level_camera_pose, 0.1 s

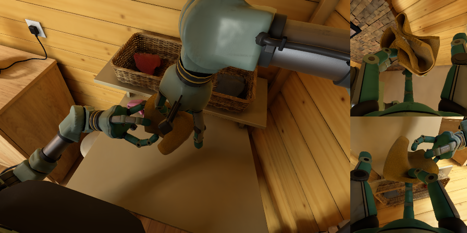R 26 353 289, -12 96 24, -59 -27 76, 58, tips 0 -88 145, 10 2 147, -11 7 149. L -28 426 303, 90 -34 -28, 30 0 96, 92, tips 0 97 140, 28 -17 147, -28 -16 147. Base. Camera 874, 6 79 61, 100 -7 0
R506588322488596524441473576058t500500500i500500500m500500500 L493606326590466472530500596092t500500500i500500500m500500500 B500500500

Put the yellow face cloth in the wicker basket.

R506588322488596524441473576043t500501500i497502499m503497498 L496606328590466472529500596091
